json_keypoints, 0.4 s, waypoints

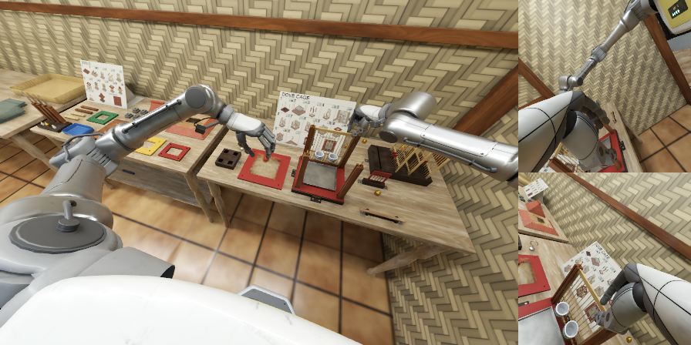R 802 -156 302, 19 9 -98, 83 52 21, 5, tips 16 35 134, 17 66 135, 7 47 80, -11 44 71. L 533 154 328, 1 -35 -94, -2 94 -35, 44, tips 14 -20 134, 25 -81 136, 6 -81 135, -11 -82 131. Base. Camera 130 25 735, 61 20 -77, 31 -95 0
{"right": {"points": [778.7, -167.3, 419.2, 791.4, -162.5, 299.3, 812.1, -149.6, 304.6], "thumb": [16.0, 35.0, 134.1], "index": [17.1, 65.7, 135.5], "middle": [6.6, 46.7, 80.1], "ring": [-11.0, 43.7, 71.0]}, "left": {"points": [532.1, 195.4, 440.8, 532.4, 183.9, 317.1, 533.9, 123.7, 339.3], "thumb": [13.6, -20.5, 133.9], "index": [24.9, -80.5, 135.5], "middle": [6.4, -81.1, 135.4], "ring": [-11.1, -81.7, 131.2]}, "base": [0.0, 0.0, 0.000]}

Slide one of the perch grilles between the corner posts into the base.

{"right": {"points": [751.3, -322.5, 445.1, 750.2, -324.3, 324.5, 763.8, -303.6, 326.6], "thumb": [15.7, 35.6, 133.3], "index": [17.0, 64.9, 135.5], "middle": [6.8, 46.9, 79.9], "ring": [-11.0, 43.9, 70.7]}, "left": {"points": [532.1, 194.4, 440.9, 532.4, 183.4, 317.1, 533.9, 122.7, 339.4], "thumb": [13.8, -21.0, 134.0], "index": [25.0, -80.4, 135.5], "middle": [6.4, -81.2, 135.5], "ring": [-11.1, -82.4, 131.1]}, "base": [-0.1, 0.1, 0.000]}
